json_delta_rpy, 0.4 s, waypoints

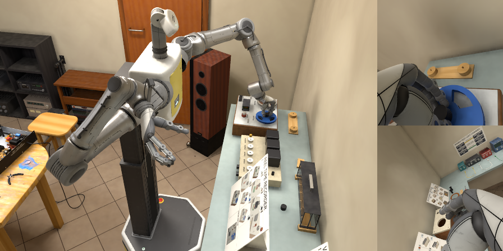R 258 -532 669, 91 -9 -39, -16 -97 -16, 104, tips 9 -10 133, 25 112 135, 7 113 135, -11 113 131. L 574 437 145, 0 0 -100, -76 -65 0, 20, tips 15 -31 134, 26 -66 136, 7 -68 136, -12 -47 60. Base. Camera 444 -1246 1305, -17 78 -61, 98 20 -1

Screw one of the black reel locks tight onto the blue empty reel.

{"right": {"position": {"x": 0.0, "y": 0.1, "z": 0.0}, "thumb": {"thumb_x": 0.0, "thumb_y": 0.1, "thumb_z": 0.0}}, "left": {"position": {"x": -0.4, "y": 0.4, "z": -0.3}, "rotation": {"roll": 0.0, "pitch": 0.1, "yaw": 5.5}, "grip": 0.28, "thumb": {"thumb_x": -0.6, "thumb_y": 4.8, "thumb_z": -0.2}, "index": {"index_x": 0.2, "index_y": -7.1, "index_z": -0.1}, "middle": {"middle_x": -0.1, "middle_y": -6.1, "middle_z": 0.0}, "ring": {"ring_x": 0.0, "ring_y": 0.5, "ring_z": 1.5}}, "base": {"forward": 0.0, "left": -0.1, "turn_left": 0.0}}
